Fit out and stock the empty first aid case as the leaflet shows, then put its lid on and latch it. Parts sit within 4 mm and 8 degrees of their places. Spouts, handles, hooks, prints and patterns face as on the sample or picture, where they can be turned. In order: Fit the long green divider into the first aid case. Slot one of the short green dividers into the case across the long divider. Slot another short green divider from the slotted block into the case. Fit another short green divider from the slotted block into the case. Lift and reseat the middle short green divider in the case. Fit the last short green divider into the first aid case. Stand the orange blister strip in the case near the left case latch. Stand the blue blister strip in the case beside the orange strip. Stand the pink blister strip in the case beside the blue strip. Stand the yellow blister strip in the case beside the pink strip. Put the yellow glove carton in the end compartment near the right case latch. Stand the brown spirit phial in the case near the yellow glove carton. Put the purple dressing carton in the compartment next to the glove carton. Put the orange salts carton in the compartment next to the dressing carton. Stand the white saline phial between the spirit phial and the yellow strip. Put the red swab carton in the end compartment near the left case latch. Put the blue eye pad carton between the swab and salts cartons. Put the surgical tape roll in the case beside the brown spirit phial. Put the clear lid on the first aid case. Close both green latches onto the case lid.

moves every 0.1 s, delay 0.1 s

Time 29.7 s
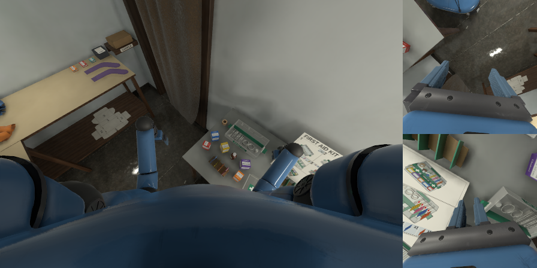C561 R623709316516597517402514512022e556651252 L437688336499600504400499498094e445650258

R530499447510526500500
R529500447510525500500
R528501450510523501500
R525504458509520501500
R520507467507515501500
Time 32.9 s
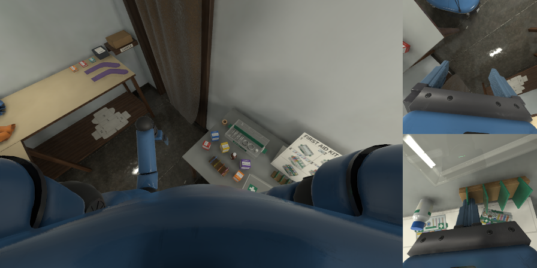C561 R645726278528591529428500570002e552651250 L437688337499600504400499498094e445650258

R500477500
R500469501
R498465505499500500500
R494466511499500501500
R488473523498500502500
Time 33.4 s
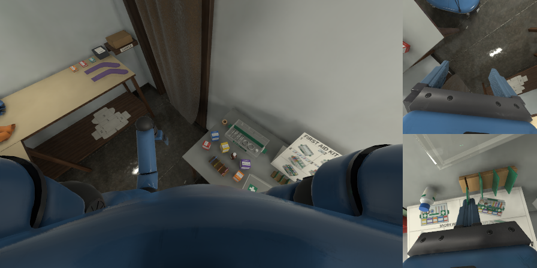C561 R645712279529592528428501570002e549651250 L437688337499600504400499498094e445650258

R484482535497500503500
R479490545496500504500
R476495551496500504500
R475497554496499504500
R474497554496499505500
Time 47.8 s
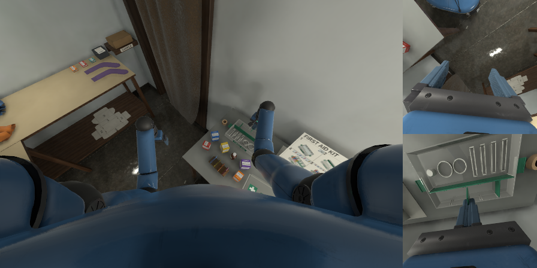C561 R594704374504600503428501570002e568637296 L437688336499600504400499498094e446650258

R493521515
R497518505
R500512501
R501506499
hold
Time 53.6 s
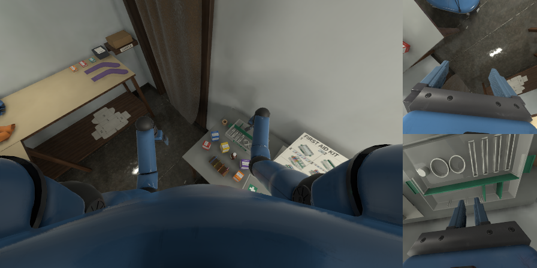C561 R596709369513598512428500570022e565643285 L437688336499600504400499498094e446650258

R527500441497500502500
R527500441497500502500
R527500442497500502500
R527500442497500503500
R527500441496500503500
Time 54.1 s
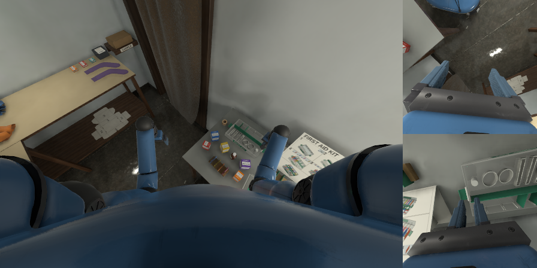C561 R610709337507599508428500570022e563649264 L437688337499600504400499498094e445650258

R527500440496501502500
R527500441497501502500
R527500442497500502500
R524502447496500502500
R520506456497500502500
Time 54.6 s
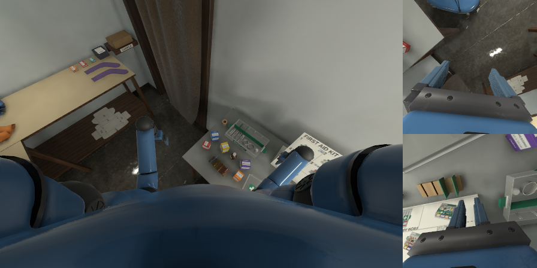C561 R625708304502600503429499570022e560651254 L437688337499600504400499498094e445650258

R515508469498500501500
R509508483498500500500
R504506492
R501503497
hold
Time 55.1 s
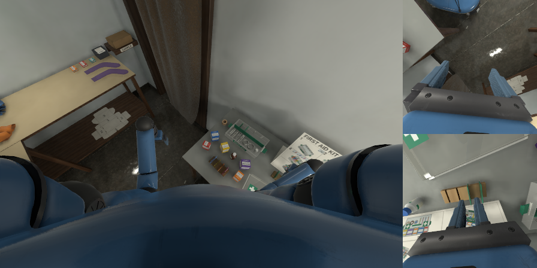C561 R631711289500600500428500570022e560651253 L437687337499600504400499498094e445650258

hold
hold
R500505500
R501512500
R501518500
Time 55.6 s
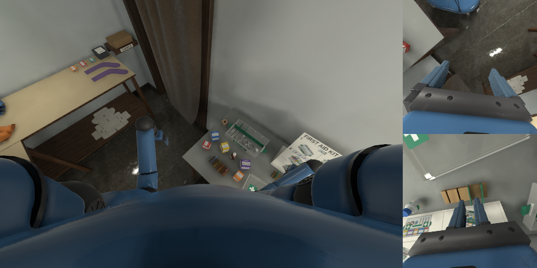C561 R631713289500600500428500570022e560651253 L437688337499600504400499498094e446650258

R500522500
R500522500
R500519500
R500513500
R501507500
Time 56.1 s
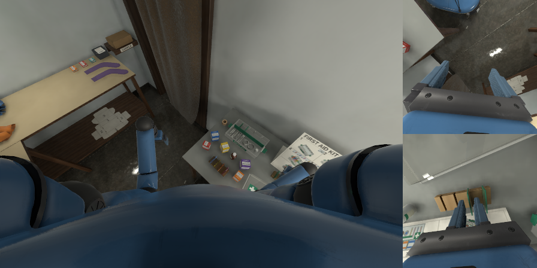C561 R631724289500600500428500570022e561650254 L437688336499600504400499498094e445650258

hold
R500500500
R499500500500500500478
hold
R500500500
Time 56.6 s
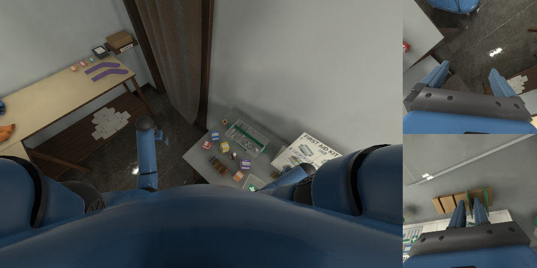C561 R631726289500600500429500570020e562650254 L437688336499600504400499498094e445650258

hold
hold
hold
R500494500
R500487500
R500477500
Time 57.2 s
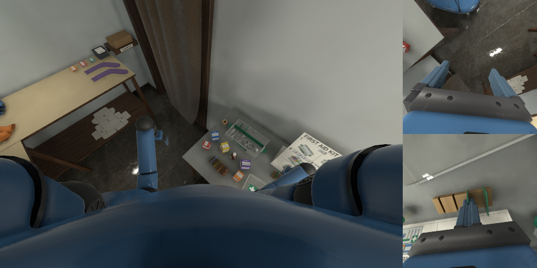C561 R631725289500600500429500570002e561650254 L437688336499600504400499498094e445650258

R500469501
R498465505
R495466511500500501500
R490474523
R486484535
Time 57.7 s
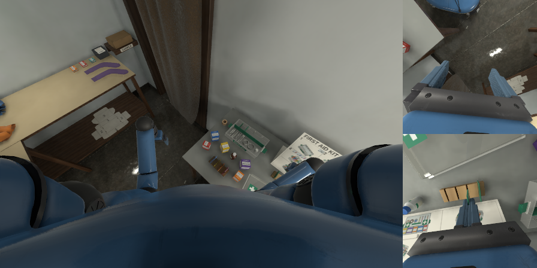C561 R631708292500600500429500570002e560650254 L437688337499600504400499498094e446650258

R483492546
R479498553
R478501555
R478500556
R478500556
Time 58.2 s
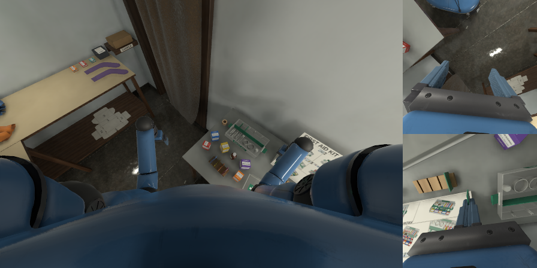C561 R620704320500600499429501570002e566649264 L437688336499600504400499498094e445650258

R478500556
R478500556
R477500556
R478500556
R479501554
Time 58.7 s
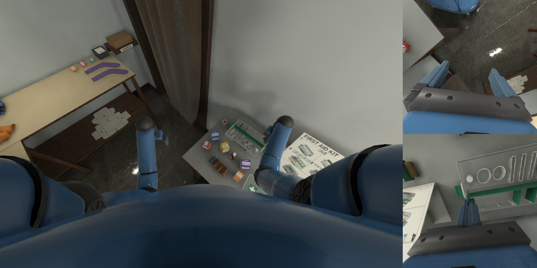C561 R608704349500600499429500570002e570645279 L437687337499600504400499498094e445650258

R482506546
R485512537
R491517524
R496520512
R499518504
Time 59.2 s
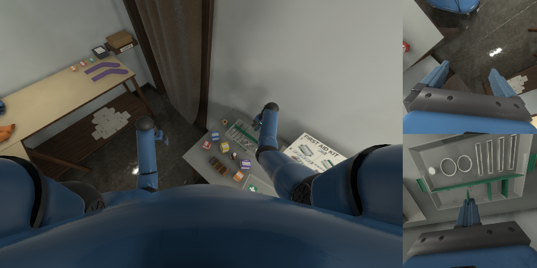C561 R600709371500600499429500570002e572635298 L437688336499600504400499498094e446650257

R500512500
R500506500
hold
hold
hold
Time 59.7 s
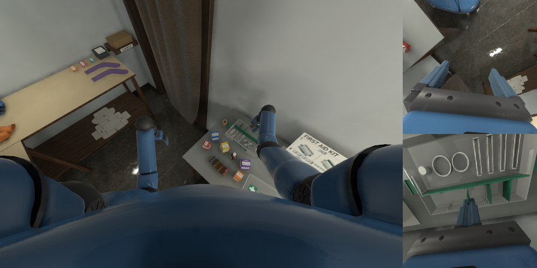C561 R599715373500600500429500570002e573633301 L437688336499600504400499498094e445650258

R500501499
R501502499
R501503499500500499500
R500504500
R499505499
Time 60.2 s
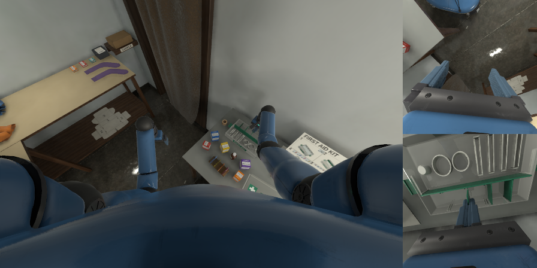C561 R599716373500600500428500570002e573633301 L437688337499600504400499498094e445650258

R500505499
R500508499
R501501501500500500500
R500500500499500501500
hold
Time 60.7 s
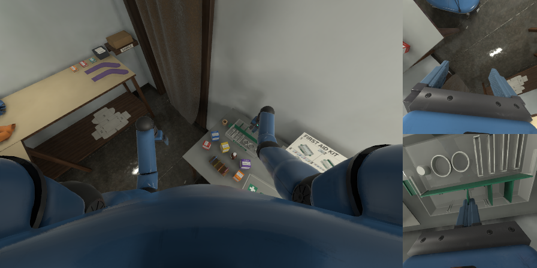C561 R599717373501600501428500570002e573633302 L437688337499600504400499498094e446650258

hold
hold
hold
R500497499500500500500
R500496499
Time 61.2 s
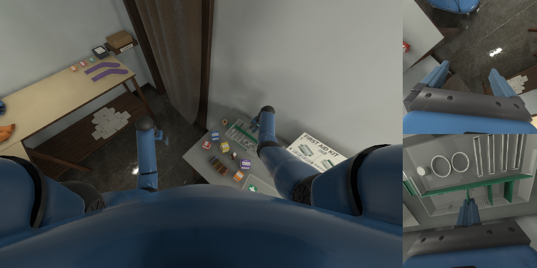C561 R599717373500600500429500570002e573633302 L437687337499600504400499498094e446650258

R500496500
R500497500
R500497500
hold
hold
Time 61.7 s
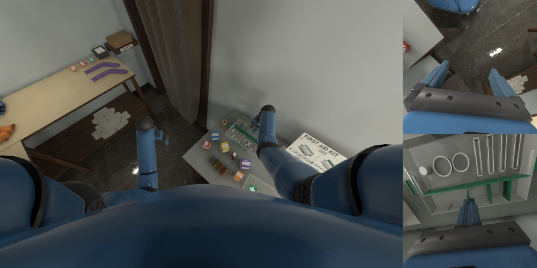C561 R599715373500600500429500570002e573633301 L437688336499600504400499498094e445650258

hold
R500495500
R500489500
R500484499502500498500
R501481498504500496500
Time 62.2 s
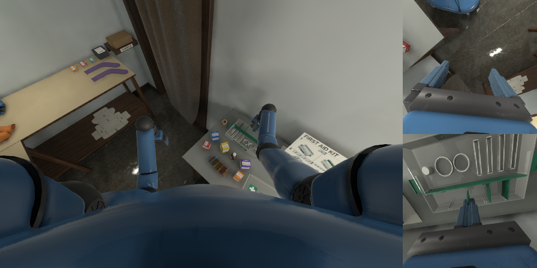C561 R599712373501600500429500570002e572634300 L437688336499600504400499498094e445650258

R501487497506500494500
R501496497507500494500
R501509498506500495500
R501517499504500496500
R501516500
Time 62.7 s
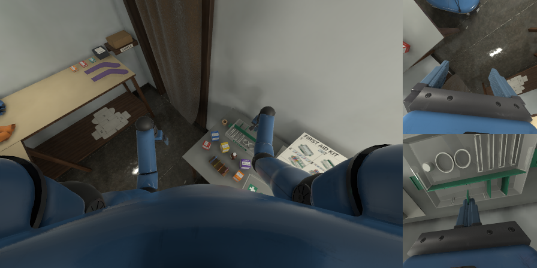C561 R600710372511599511429500570002e568640291 L437687337499600504400499498094e446650258

R500512500501500499500
hold
hold
R500500499
hold
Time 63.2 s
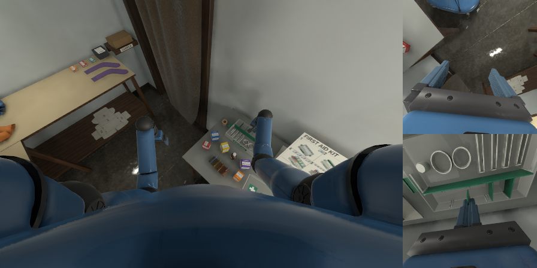C561 R600714371512598512429500570002e568641290 L437688336499600504400499498094e445650258

hold
R501501501
R501502501
R501503501
R500504500
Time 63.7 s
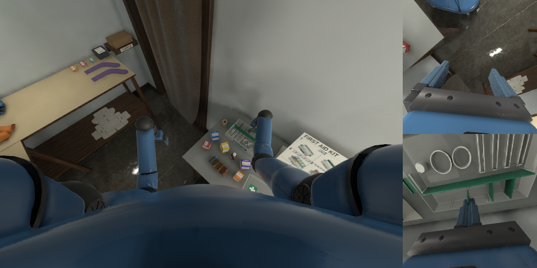C561 R600715372512599512429500570002e568640290 L437688336499600504400499498094e445650258

R499505498499500501500
R498504498497500503500
R499504499496500504500
R500504500495500505500
R501504501494500505500
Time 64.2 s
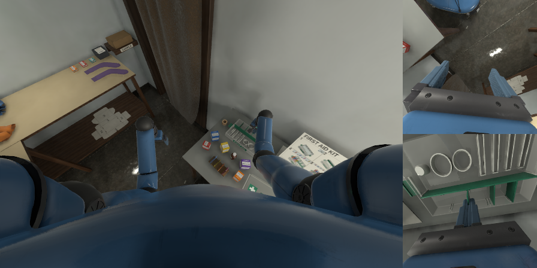C561 R600718371508599508429500570002e569639293 L437688337499600504400499498094e446650258

R501505501495500504500
R501506500497500504500
R500506500497500503500
R500506500498500502500
R500506499
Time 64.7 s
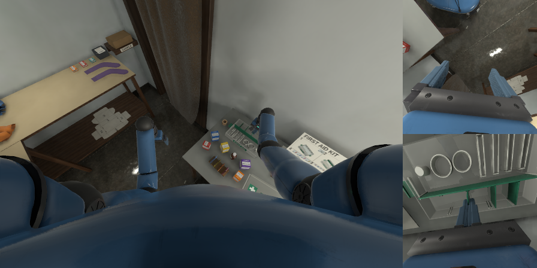C561 R600720372500600500429500570002e574632302 L437688337499600504400499498094e446650258

R500506499
R500507499
R500507499
R500507499
R500507499
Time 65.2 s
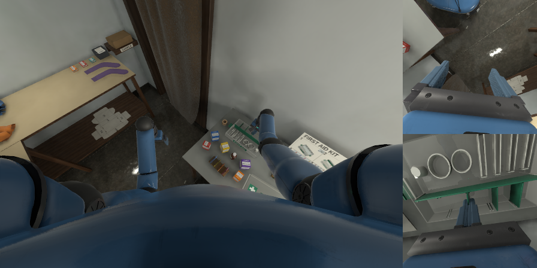C561 R600723372500600500429500570002e575630304 L437688337499600504400499498094e446650258

R500507499
R500507499
R500507499
R500506500
R500506499
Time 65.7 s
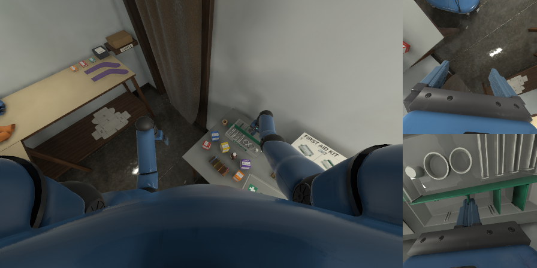C561 R600727372500600500429500570002e576628307 L437688337499600504400499498094e446650258

R500505499
R500500500
hold
R500500500
hold
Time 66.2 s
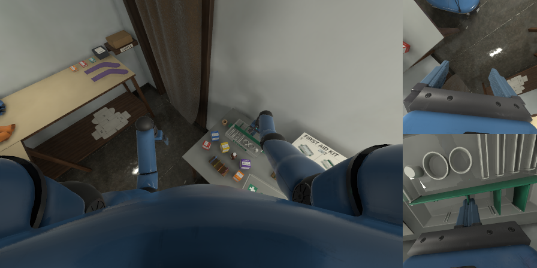C561 R600727372500600500429500570002e576627308 L437688336499600504400499498094e445650258

hold
hold
R500500500500500500511
hold
hold
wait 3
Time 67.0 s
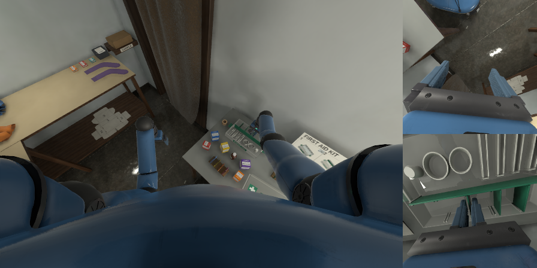C561 R600727372500600500429500570013e576627308 L437688336499600504400499498094e445650258

hold
R500495500
R500489500
R500480500
R499470501501500499509
R493468506503500497500
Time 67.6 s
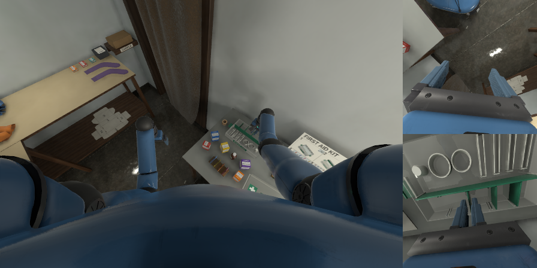C561 R600718372500600501429500570013e573633301 L437688336499600504400499498094e445650258

R485471514505500494500
R481481520507500492500
R479494522509500492500
R483502518507500494500
R491506510504500496500
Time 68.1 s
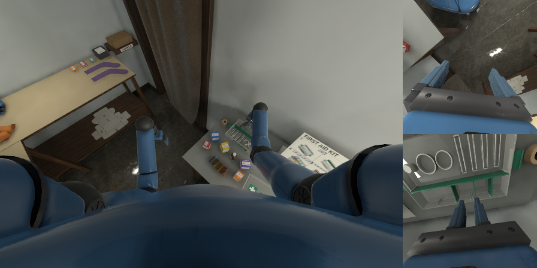C561 R591710381512599512429500570022e567637298 L437688337499600504400499498094e446650258

R497504504
hold
R500500500
hold
hold
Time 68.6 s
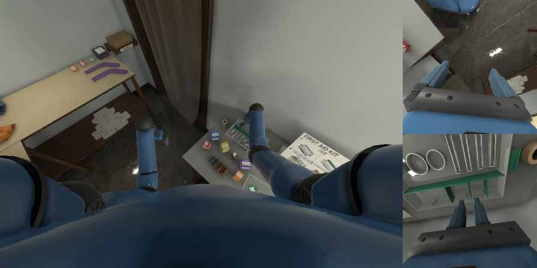C561 R590712383515598514429500570022e565637298 L437687337499600504400499498094e445650258

R500503500
R500508500
R500513500
R499518500
R499519500
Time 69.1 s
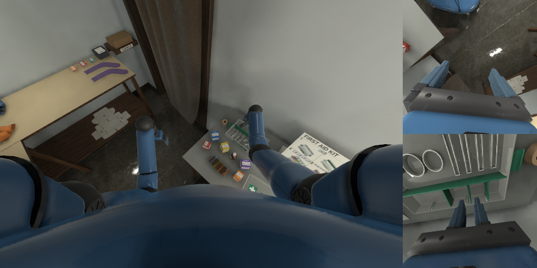C561 R590716383514598514429500570022e565636299 L437688336499600504400499498094e445650258

R500516500
R500514500
R500513500
R500510500
R500507500
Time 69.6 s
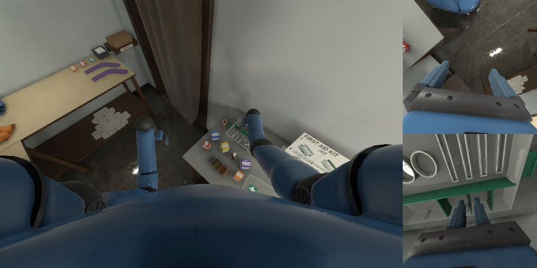C561 R590726383515598514429500570022e566632305 L437688336499600504400499498094e445650258

R500504500
hold
hold
R500499500500500500478
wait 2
R500500499
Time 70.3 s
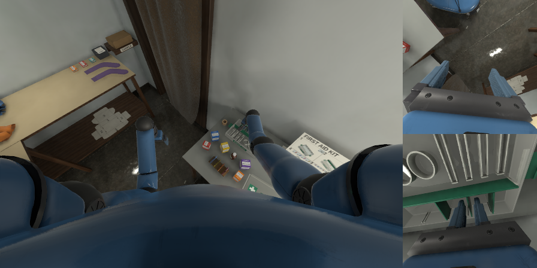C561 R590727383515598515429500570022e566631306 L437688336499600504400499498094e445650258

hold
hold
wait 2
R500498500
R500495500
R500490500
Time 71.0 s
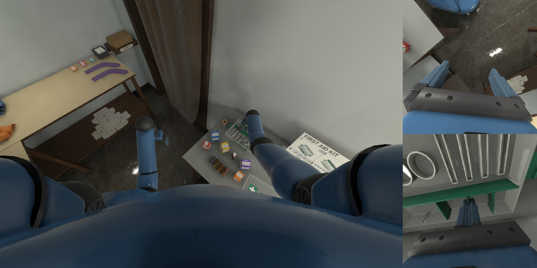C561 R590727383515598514429500570002e566631305 L437688336499600504400499498094e445650258

R500487500
R500485500
R500484500
R500484500
R500484499499500501500
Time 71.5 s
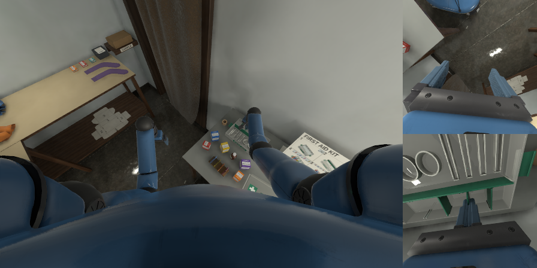C561 R590720383514598515429500570002e565635301 L437688336499600504400499498094e445650258

R503487498495500504500
R506490497493500507500
R506494496493500507500
R504497496494500506500
R502498497496500504500
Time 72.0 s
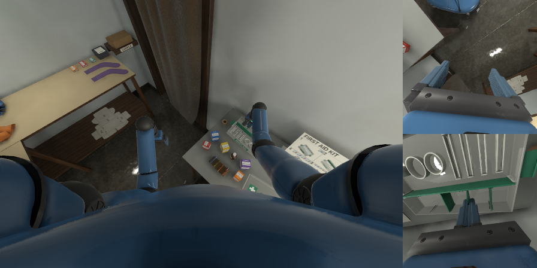C561 R591714382506600506429500570002e568632304 L437688336499600504400499498094e445650258

hold
hold
hold
R500498500
R500498500
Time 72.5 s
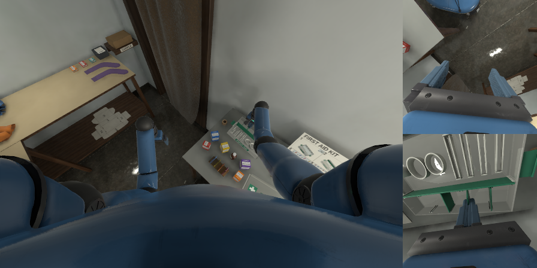C561 R592714381503600503429500570002e570630306 L437688336499600504400499498094e445650258

R500497500
hold
hold
hold
R499501499500500500500
R499503500501500499500
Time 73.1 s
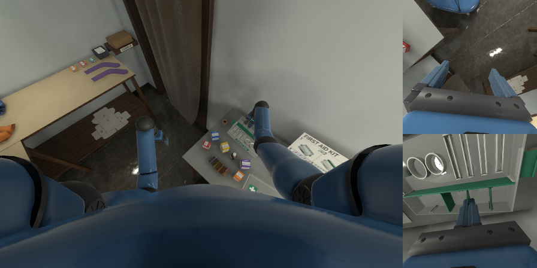C561 R592714381503600504429500570002e570630306 L437688336499600504400499498094e445650258

R498505500502500498500
R497505500503500497500
R497506500503500497500
R498507501504500497500
R498507501504499496500
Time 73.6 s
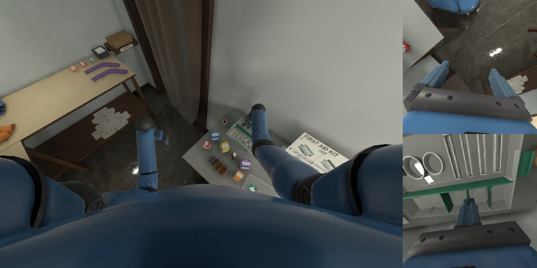C561 R591717381508599509429500570002e568633303 L437688336499600504400499498094e445650258

R497507500504499496500
R497506500503500497500
R498506500502500498500
R500506499502500499500
R500507499
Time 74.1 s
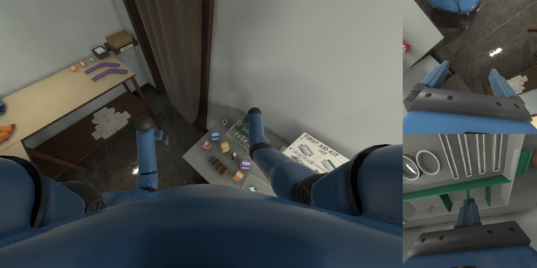C561 R590721382514598515428500569002e566635301 L437688337499600504400499498094e446650258

R500506499
R500504499
R500503499
hold
hold
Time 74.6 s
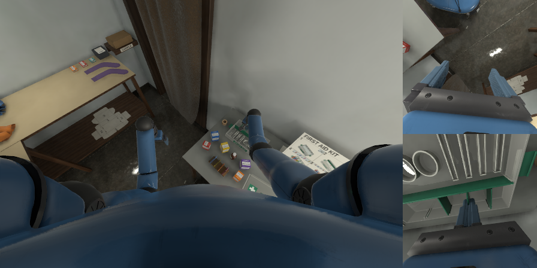C561 R590723382514598515428500569002e565635301 L437688336499600504400499498094e445650258

R499501501499495500500
R498501502499488500500
R496500504500481500500
R495499505500476500500
R495496504500478500500
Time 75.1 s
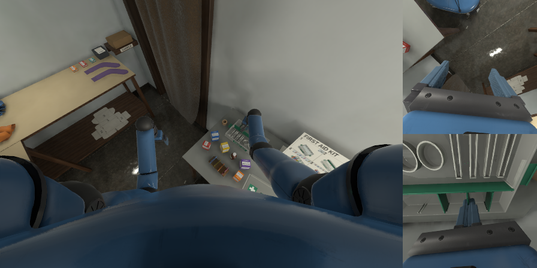C561 R589723383511598517415500552002e566635301 L437688337499600504400499498094e445650258

R497493503501483500500
R499490502501491500500
R499487501
R500485500500500500500
R500486499
